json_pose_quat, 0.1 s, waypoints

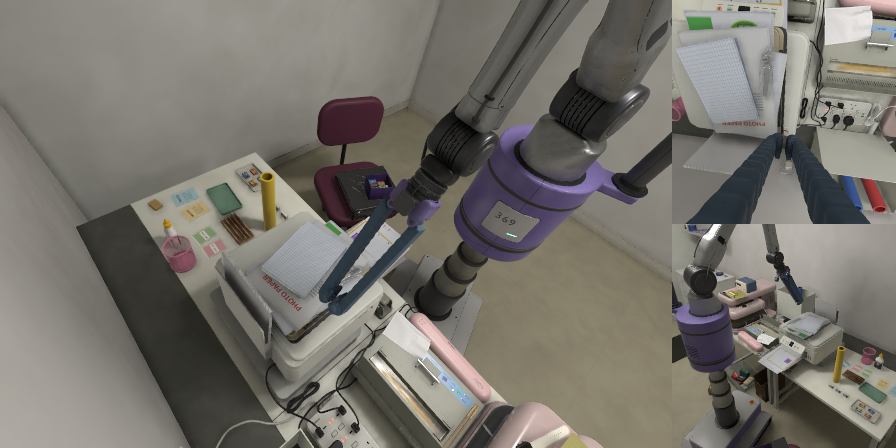R 660 -296 392, 48 -20 -85, 31 95 -5, 6. Camera 981 -190 1069, -58 -25 -78, -52 84 12
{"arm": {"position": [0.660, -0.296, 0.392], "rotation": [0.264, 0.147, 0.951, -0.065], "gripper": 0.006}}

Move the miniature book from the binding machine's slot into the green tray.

{"arm": {"position": [0.626, -0.366, 0.393], "rotation": [0.269, 0.150, 0.949, -0.066]}}
